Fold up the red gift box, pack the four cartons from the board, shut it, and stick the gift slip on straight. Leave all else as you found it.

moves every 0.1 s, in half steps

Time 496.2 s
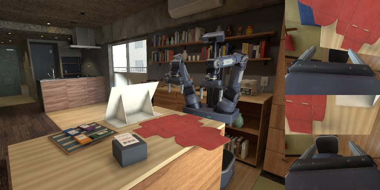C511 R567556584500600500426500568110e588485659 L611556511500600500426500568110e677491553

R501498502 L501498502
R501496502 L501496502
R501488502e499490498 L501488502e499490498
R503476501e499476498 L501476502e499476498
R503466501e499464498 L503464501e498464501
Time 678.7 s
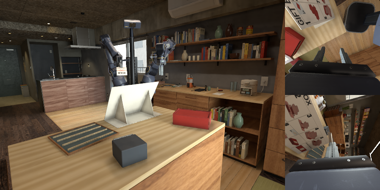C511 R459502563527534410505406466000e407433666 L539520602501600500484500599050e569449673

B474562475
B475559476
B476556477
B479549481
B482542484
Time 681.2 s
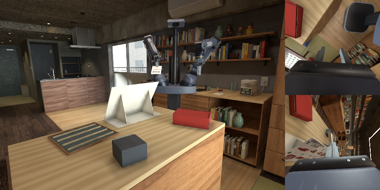C511 R530502580495534406494406466000e514433696 L618520590501600500519500598050e669449647

B503519492
B501508497
B504506497
B510512494
B517522489
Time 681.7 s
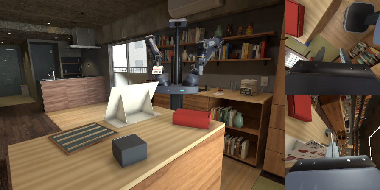C511 R531502578493534406492406467000e521433693 L620520586502600499521500598050e674449641

B523531484
B529538480
B534543477
B538548474
B540552473
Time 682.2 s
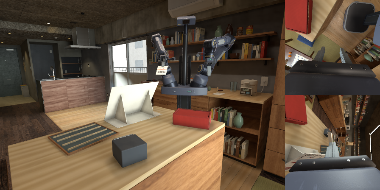C511 R539502561485534407490406467000e536433679 L628520562501600499529500596050e685449615

B542554472
B541552472
B540550473
B537547475
B533542477
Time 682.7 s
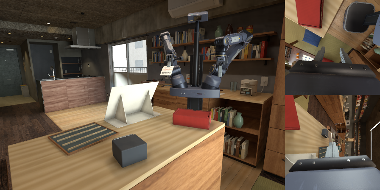C511 R546502540476534409487406468000e555433658 L635520532501600500538500592050e697449580

B528536481
B522529485
B515521489
B508511494
hold
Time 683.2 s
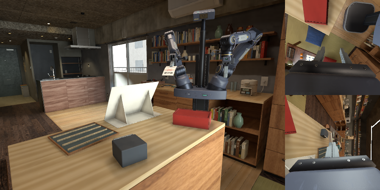C511 R549502532472534410486406469000e564433647 L637520520501600500542500591050e702449562

hold
hold
hold
hold
hold
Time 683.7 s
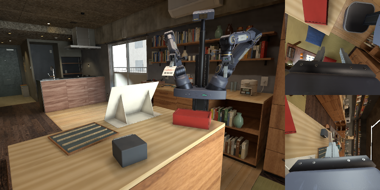C511 R549502532472534410486406469000e564433647 L637520520501600499542500591050e702449562

hold
R530528490 L468518485500500500460
R561560475500502500500 L434540466500500500460
R574576465 L418552458500502500460
R574574470 L419548460
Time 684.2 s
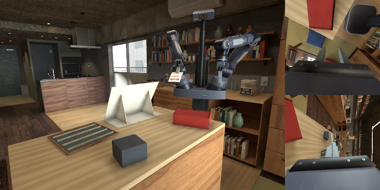C511 R559512527471534411485406469000e567435633 L625527514502600500542499591043e693456551

R570572476498502501500 L420544463499500503460
R568578477e546534395 L420546461499500503471
R560586478e547544397 L421548459
R553592481e543554398 L419548460498502501500
R539598489 L417548460
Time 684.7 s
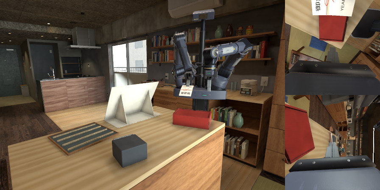C511 R577537520470534411485406470000e578445606 L602542502501600500543500590000e672470539

R528602495 L419546460
R517604500 L421546461499502503500
R513596501 L427542463
R510564503e516552455 L452528476
hold
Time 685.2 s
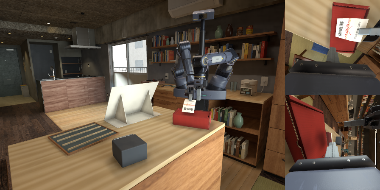C511 R580560519470534411485406470000e583464586 L585552493500600500544500590000e650486537

hold
hold
R499512503502502499500 L487516512
R499524503 L476534525
R501528502 L472540531
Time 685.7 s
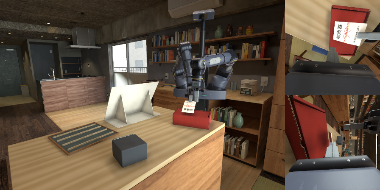C511 R580563520470534411485406469000e584466584 L582557496500600500544500590000e649487537

R502526504 L472538531
R504524509 L473538530
R506524515 L473538530e480526499
R508528514 L472538531
R505532513 L473540530
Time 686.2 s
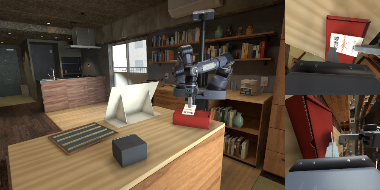C511 R582570522470534411485406469000e585472580 L574567503500600500544500590000e644492537

R505530511 L486544519
R504526509 L495546509
R504516505 L501538502
R502506504 L501526502
L503516501
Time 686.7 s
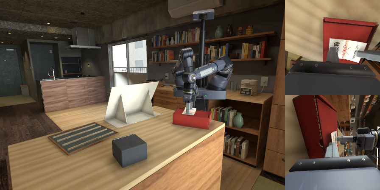C511 R582575523470534411485406469000e586478577 L573577505500600500544500590000e642497537

L501510502
R501498502 L501504502
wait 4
R503498501
hold
hold
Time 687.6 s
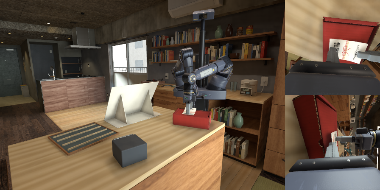C511 R582575523469534411485406469000e586478577 L573578505500600500544500590000e641498537

R503500503498500501514
R503500503498500501508
hold
R501498502
hold
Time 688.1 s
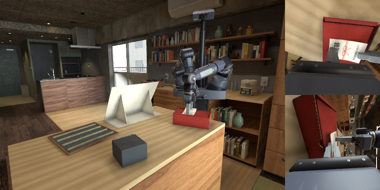C511 R583575523469533411485406470006e587479577 L573578505500600500544500590000e641498537

hold
R505498511
R511494528
R507488545500504500500
R487478559500514500500
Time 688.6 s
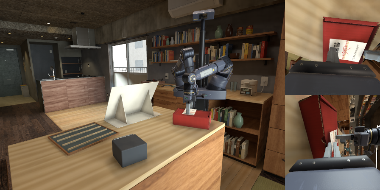C511 R584574528468534411485406470006e588478577 L573578505500600500544500590000e641498537

R460470566500522500500e496474512
R435464568500530500500
R420462565500532500500
R412462564500534500500
R408466561500532500500
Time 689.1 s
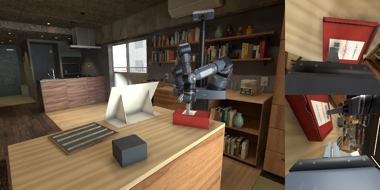C511 R567565545447534422477406474006e582469582 L573578505500600500544501590000e641498537

R409466557500532500500
R427474545500526500500
R464486523
hold
hold
hold
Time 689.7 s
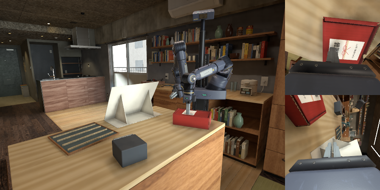C511 R552560554435534432473406478006e575464587 L573578505500600500544500590000e641498537

hold
L501492502
L503484507
L515478533
L530480557
